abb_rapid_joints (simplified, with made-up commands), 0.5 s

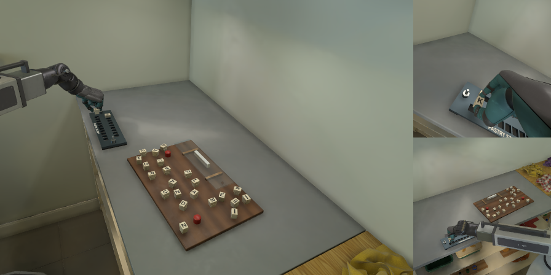R joints -29 86 71 -23 -52 59, 657 288 58, 7 21 -97, 96 -29 1, 0, tips 16 35 121, 16 68 123, 7 32 70, -8 28 64, -17 31 56. Torso joints 631. Base. Camera 218 -823 654, 60 59 -54, 72 -69 6
MoveAbsJ [-28.6,85.7,71.1,-23.0,-52.5,58.7], v10, fine, tool0;
g_MoveTo 0.2;
Set_thumb [15.5,34.6,121.2];
Set_index [15.7,67.5,122.7];
Set_middle [7.3,32.1,70.2];
Set_ring [-7.8,28.5,64.4];
Set_little [-16.9,31.2,56.3];
Set_torso [631.3];
Set_base [0.0,0.0,0.0];

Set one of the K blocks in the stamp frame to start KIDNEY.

MoveAbsJ [-28.3,85.2,74.1,-21.4,-51.3,56.8], v30, fine, tool0;
g_MoveTo 0.0;
Set_thumb [17.1,45.7,117.1];
Set_index [17.3,54.3,120.0];
Set_middle [7.2,32.0,70.6];
Set_ring [-7.9,28.5,62.8];
Set_little [-16.3,31.3,57.0];
